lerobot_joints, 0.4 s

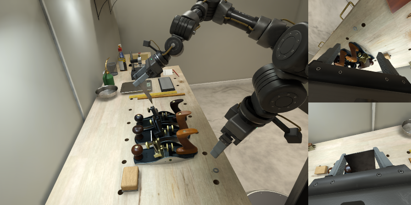R joints 121 34 -121 102 -47 -28 -28, 713 -250 246, 82 2 -57, 3 -100 0, 72. L joints 120 31 -105 129 -58 5 136, 458 113 182, 21 -31 -93, 82 57 0, 100. Torso joints 748. Camera 646 469 543, 0 -86 -51, -99 5 -9
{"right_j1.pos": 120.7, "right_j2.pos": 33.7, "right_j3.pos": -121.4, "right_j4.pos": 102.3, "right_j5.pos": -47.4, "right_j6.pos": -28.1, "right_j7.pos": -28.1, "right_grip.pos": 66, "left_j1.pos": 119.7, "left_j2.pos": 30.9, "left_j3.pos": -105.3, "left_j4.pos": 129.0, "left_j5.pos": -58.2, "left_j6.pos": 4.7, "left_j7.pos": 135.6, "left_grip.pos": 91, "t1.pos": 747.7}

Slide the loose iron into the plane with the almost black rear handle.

{"right_j1.pos": 118.5, "right_j2.pos": 35.4, "right_j3.pos": -123.5, "right_j4.pos": 106.7, "right_j5.pos": -41.5, "right_j6.pos": -38.2, "right_j7.pos": -29.4, "right_grip.pos": 57, "left_j1.pos": 119.8, "left_j2.pos": 30.9, "left_j3.pos": -105.3, "left_j4.pos": 129.0, "left_j5.pos": -58.2, "left_j6.pos": 4.7, "left_j7.pos": 135.6, "left_grip.pos": 91, "t1.pos": 747.2}
